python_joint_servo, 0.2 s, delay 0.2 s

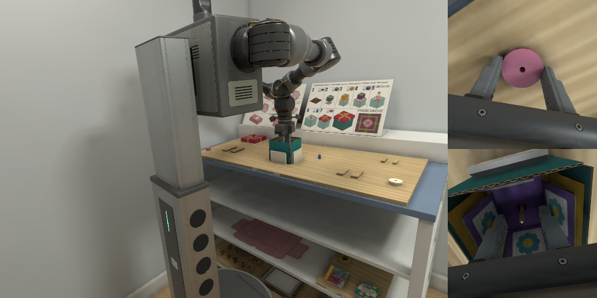R joints 89 -6 -119 85 -61 2 84, 476 10 80, 0 0 -100, 99 13 0, 43. L joints 82 3 -125 44 -48 16 -73, 677 137 38, 13 -10 -99, -57 -82 0, 51. Torso joints 812. Base. Camera -465 -725 416, 59 76 -27, 78 -62 -8
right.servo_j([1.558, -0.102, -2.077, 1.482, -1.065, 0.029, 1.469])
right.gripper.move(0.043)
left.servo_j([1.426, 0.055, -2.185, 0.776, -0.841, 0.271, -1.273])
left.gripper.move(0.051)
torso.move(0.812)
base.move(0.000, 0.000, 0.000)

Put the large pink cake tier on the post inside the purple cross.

right.servo_j([1.684, -0.047, -1.976, 1.606, -1.162, 0.101, 1.542])
left.servo_j([1.461, 0.050, -2.170, 0.935, -0.999, 0.251, -1.188])
left.gripper.move(0.036)
base.move(0.000, 0.000, 0.001)
